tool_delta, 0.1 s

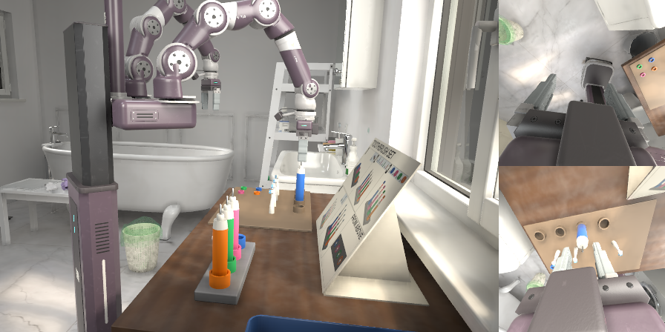R 182 194 1213, -1 100 0, -15 0 -99, 43. L -175 52 1676, 0 100 0, 56 0 -83, 94. Base. Camera 370, 0 19 98, 100 -3 0

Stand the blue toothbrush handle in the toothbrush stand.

R500500535 L500500500 B500500500
